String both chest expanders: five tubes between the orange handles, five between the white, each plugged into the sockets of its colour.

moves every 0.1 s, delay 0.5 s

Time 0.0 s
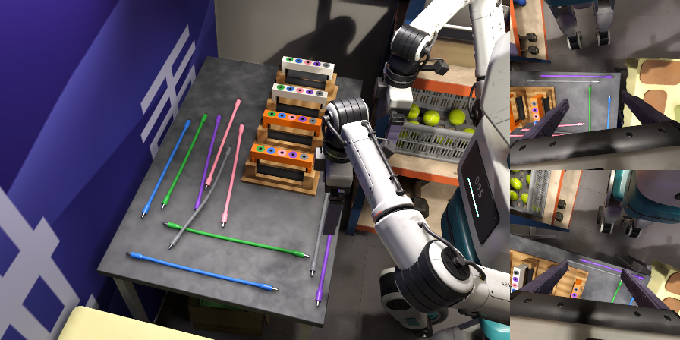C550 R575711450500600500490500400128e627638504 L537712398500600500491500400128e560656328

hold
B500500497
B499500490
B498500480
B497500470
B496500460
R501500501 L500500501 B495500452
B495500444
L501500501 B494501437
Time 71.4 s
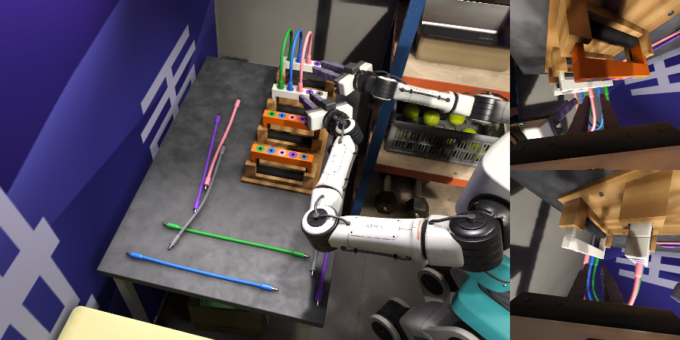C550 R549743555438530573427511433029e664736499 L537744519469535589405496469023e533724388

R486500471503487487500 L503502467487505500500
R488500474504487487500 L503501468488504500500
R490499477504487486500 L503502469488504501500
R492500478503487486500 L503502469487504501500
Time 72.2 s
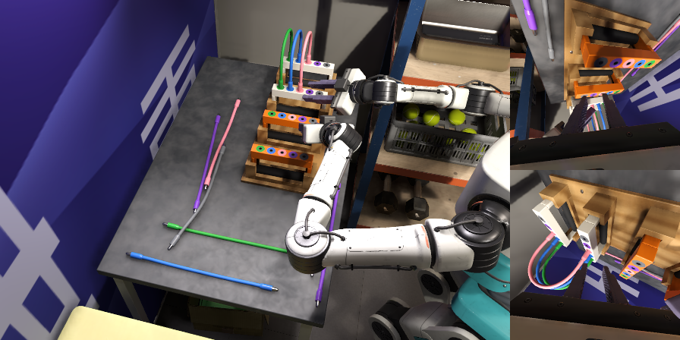C550 R537742525432550554466544417037e655725501 L537744487480564574402485487036e523705367

R503501484503488487500 L501505471487503500500
R504501486503488488500 L501505473489503500500
R504501490502490490500 L500505478491503500500e500492493
R504501493501493493500 L500503485494502500500
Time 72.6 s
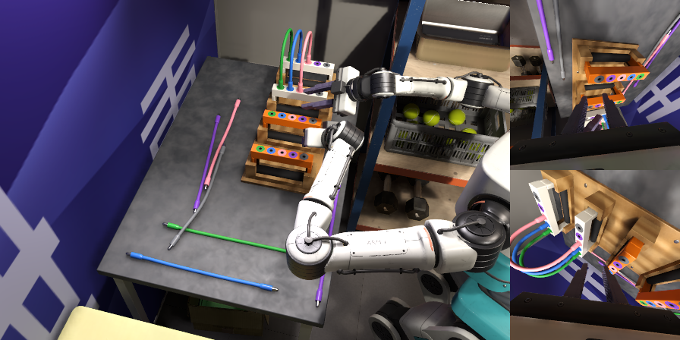C550 R536741516434562543494552415037e652719502 L538745474484577562402483496036e522700362

R502500496501497497500 L500501493497501500500
L500501498
R500500500500500500500
hold
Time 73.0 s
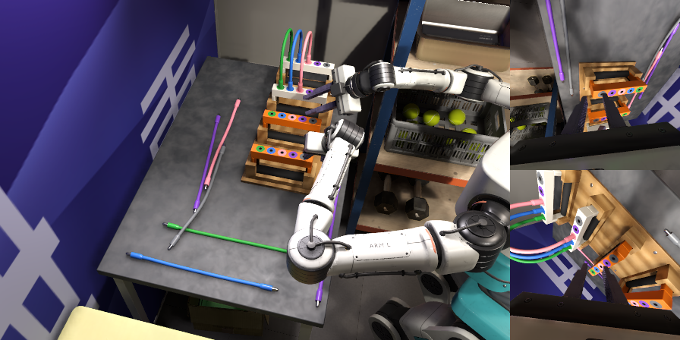C550 R537742510439571534518554418037e649713502 L539747462487586550402482504036e522696358

hold
hold
R499501501
hold
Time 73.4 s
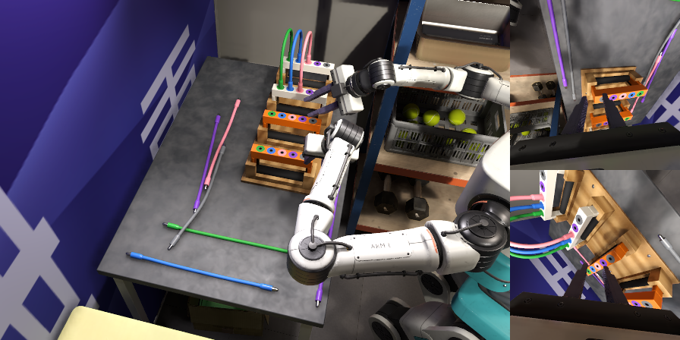C550 R538742509440573533522555419037e649713502 L539747460487587548402483505036e522696357

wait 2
B496500505
B484500518
L500499498 B471499533
R500497497 B467499538
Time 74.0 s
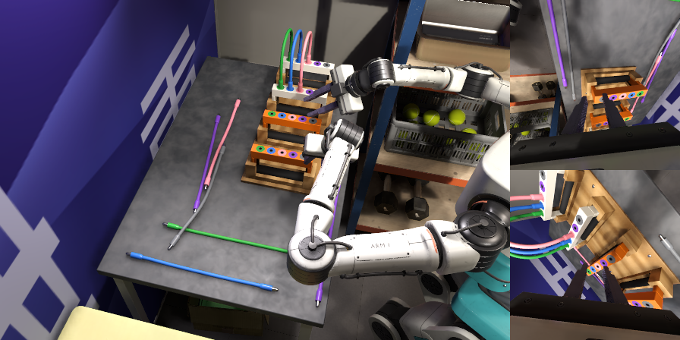C550 R537742509440573533522555419037e649713502 L539747460487587548402483505036e522696358

B474499529
hold
R500503504 L499502503499500500500
hold
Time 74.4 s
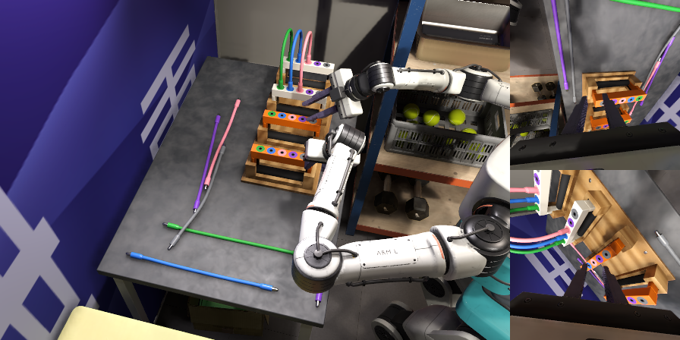C550 R536742499439573530526554420037e647713497 L539747450485587547401483500036e529696346

L500501500
hold
hold
R500500500
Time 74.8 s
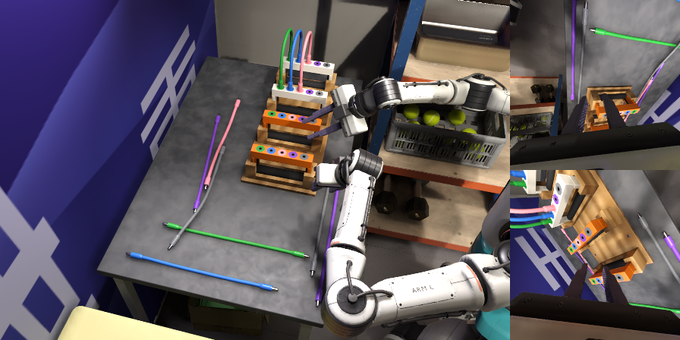C550 R535742488437573527530555422037e646712491 L541747439482587546402482495036e536696334

hold
hold
hold
R503504498501498497500 L499503494497501500500
R507508496502495494500 L499507487495501500500
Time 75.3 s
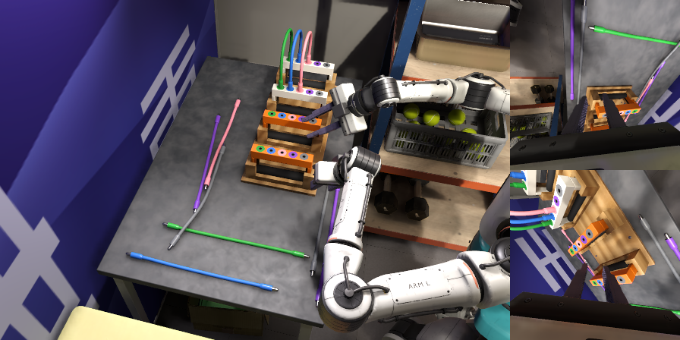C550 R535742488437573527530555422037e646713492 L541747439482587546402482495036e535696335

R510511494503492491500 L498511480492502499500
R513513493503490488500 L498513474490503499500
R514515492503489486500 L498514471489503499500
R515515491503489486500 L499514470488503498500
R515516491503489487500 L498513470488504498500
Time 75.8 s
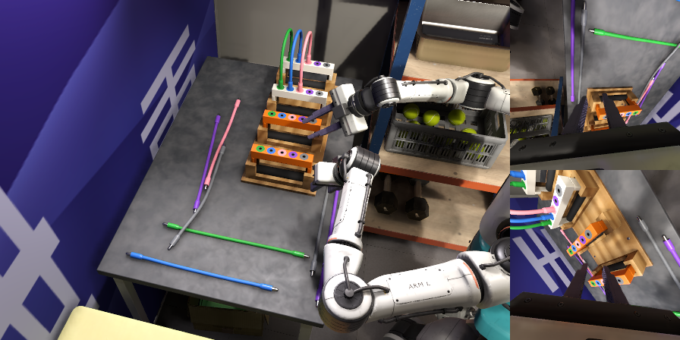C550 R536744487439575526535554424037e646712492 L541748436482589543402482497036e536696334

R514516491503489487500 L498513470488504499500
R514515491504489486500 L499513469488503499500
R514514490504489486500 L499513469489503499500
R513514490503490487500 L498512469489503498500
